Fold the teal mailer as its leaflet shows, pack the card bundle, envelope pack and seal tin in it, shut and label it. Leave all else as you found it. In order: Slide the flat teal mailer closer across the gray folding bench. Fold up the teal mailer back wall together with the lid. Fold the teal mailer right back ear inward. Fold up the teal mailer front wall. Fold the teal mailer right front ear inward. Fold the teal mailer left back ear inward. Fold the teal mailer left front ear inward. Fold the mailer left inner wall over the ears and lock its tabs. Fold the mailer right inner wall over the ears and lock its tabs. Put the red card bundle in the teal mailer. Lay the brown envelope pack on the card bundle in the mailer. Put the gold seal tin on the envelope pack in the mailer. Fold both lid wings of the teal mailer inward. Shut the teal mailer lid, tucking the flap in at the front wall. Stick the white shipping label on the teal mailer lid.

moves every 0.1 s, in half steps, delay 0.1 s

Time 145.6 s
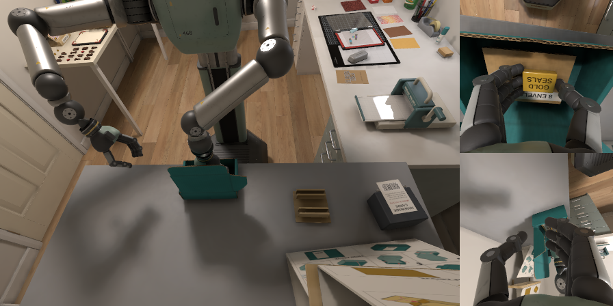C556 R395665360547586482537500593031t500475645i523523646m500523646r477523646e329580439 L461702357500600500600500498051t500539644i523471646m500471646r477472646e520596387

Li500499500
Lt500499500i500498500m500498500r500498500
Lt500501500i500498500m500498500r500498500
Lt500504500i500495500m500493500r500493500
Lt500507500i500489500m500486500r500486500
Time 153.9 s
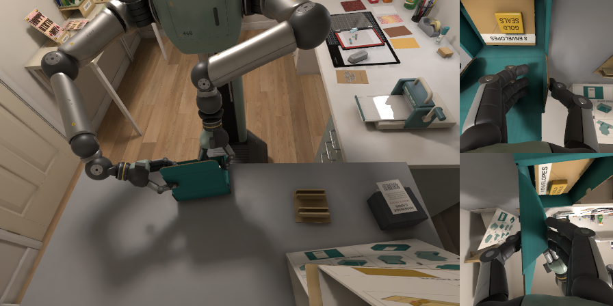C556 R433674343588547505494500600033t500473645i523524646m500524646r477524647e351602413 L472671349499591458600500497028t500525645i523479646m500480646r477477646e540578389

R502498500500494500500i500492500r500499500 Lr500500501
R504500499500490500500i500489500 Lt500499500
R504500499500488500500t500505499i500500499m500499500r500498500 Lm500499500
R504500499500488500500t500513496i500499499m500495499r500493498 Li500499500
R503498496500490500500t500520493i500496497m500490498r500490497 Lr500500499
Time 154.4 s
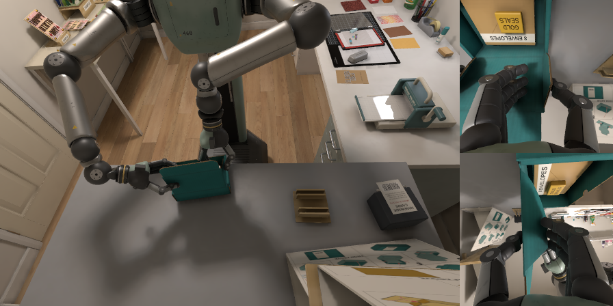C556 R434674343587547513485500599032t500475645i523517646m500524646r477524647e357601409 L472671349499591458600500497031t500527645i523478647m500478646r477477647e540578389

R503498496500492500500t500521492i500493497m500488497r500488496
Rt500519493i500492498m500488497r500485496 L502500502500498500500
R504496501i500492498r500486496 Lr500502500
Rt500509497i500489497m500494498
R504496501t500508498i500488496m500494499r500494499
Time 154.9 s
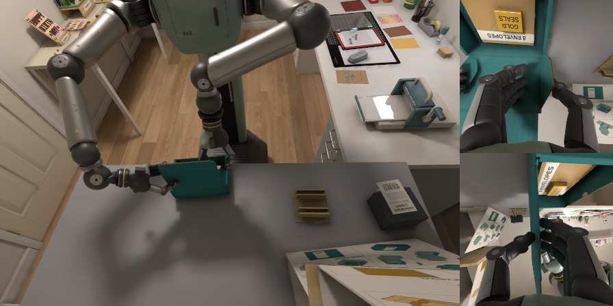C556 R434674342587547516481500598005t500490640i523512644m500513644r477511643e360601407 L471671349499591458600500497032t500527645i523477647m500478646r477475647e540578389

L500500500
R506498503500504500500m500495499 L496500499500500500500
R507498505500510500500t500510496i500489496m500495498r500494498 L494498501500502500500
R511498508500514500500t500510497 L490498502500504500500t500498499
R513498510498516500500m500494498r500493497 L485498504
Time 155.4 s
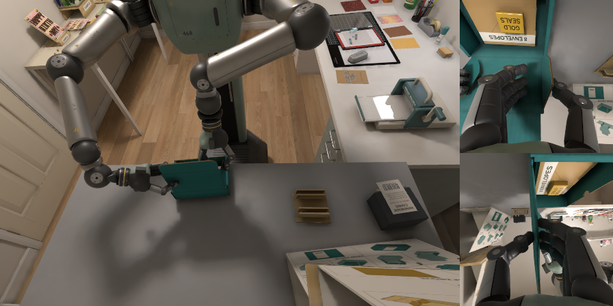C556 R434674341588547512486500599004t500489641i523510644m500511644r477511644e358602408 L471671349499591458600500497032t500528646i523477647m500478646r477477647e539578389

R513498510498516500500 L485498504500504502500i500499500m500498500r500499500
R511496508500512500500 L488498502t500496499
R509496505500506500500t500512495m500494498r500492497 Lt500495499
L499500504500502500500t500494499
L511498506500508500500
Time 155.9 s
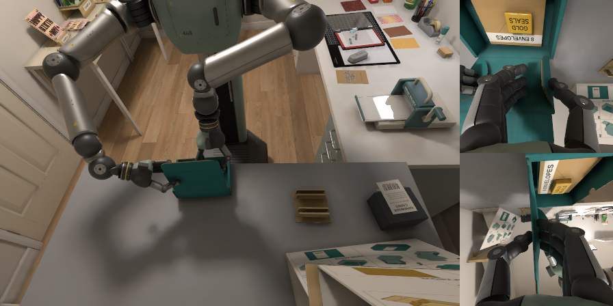C556 R436674342588547503497500600004t500489643i523508644m500510644r477511644e352603413 L468671349498591458600500495035t500529645i523476647m500476646r477477647e538579389

L523496506500518500500t500493499
Rt500512496i500491497m500494498r500490497 L542490504500532502500
L558484503498544502500t500494499e600494532
L564476502495554503500t500496499e614492546
Ri500489496m500492497r500490496 L562468504493562505500t500499499e620498559
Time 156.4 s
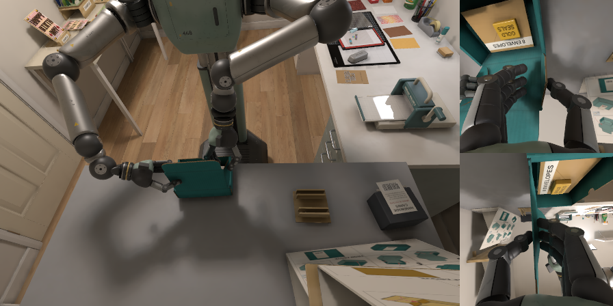C556 R437674342588547503496500600004t500489643i523509645m500510645r477510645e352603413 L478669349486590459595500468029t500523645i523476647m500476646r477476647e553578393

L552468506491564509500t500502500e613506566
Rt500511496i500490496m500493497 L526478504493540507500t500503501e563508540
Rt500510497i500491497m500494498r500491496 Lt500503501
Rt500509497i500492497m500495498 L498500502
Rt500508497i500493497
